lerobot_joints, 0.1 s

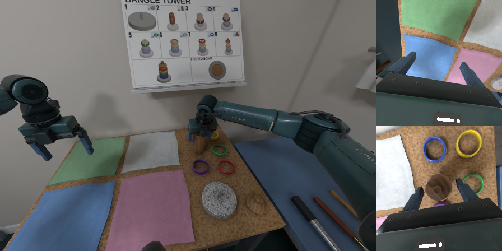R joints 80 34 -85 83 -113 76 -129, 598 -173 889, 34 0 -94, 0 -100 0, 81. L joints 94 51 -86 90 92 -97 40, 502 284 981, 0 0 -100, 0 -100 0, 110. Torso joints 362. Base. Head -12 35. Camera 116 -18 1308, 80 -17 -57, -21 -98 0
{"right_j1.pos": 80.1, "right_j2.pos": 33.9, "right_j3.pos": -84.6, "right_j4.pos": 82.9, "right_j5.pos": -113.3, "right_j6.pos": 75.9, "right_j7.pos": -129.2, "right_grip.pos": 73, "left_j1.pos": 93.7, "left_j2.pos": 51.2, "left_j3.pos": -86.0, "left_j4.pos": 90.5, "left_j5.pos": 92.4, "left_j6.pos": -96.9, "left_j7.pos": 39.5, "left_grip.pos": 100, "t1.pos": 362.5, "forward.pos": 0.0, "left.pos": 0.0, "turn_left.pos": 0.0, "pan.pos": -11.9, "tilt.pos": 34.9}

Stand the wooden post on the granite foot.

{"right_j1.pos": 78.2, "right_j2.pos": 32.5, "right_j3.pos": -85.4, "right_j4.pos": 79.6, "right_j5.pos": -114.5, "right_j6.pos": 72.9, "right_j7.pos": -130.4, "right_grip.pos": 73, "left_j1.pos": 93.7, "left_j2.pos": 51.2, "left_j3.pos": -85.9, "left_j4.pos": 90.5, "left_j5.pos": 92.4, "left_j6.pos": -96.9, "left_j7.pos": 39.5, "left_grip.pos": 100, "t1.pos": 362.5, "forward.pos": -0.2, "left.pos": 0.0, "turn_left.pos": 0.0, "pan.pos": -11.9, "tilt.pos": 35.0}
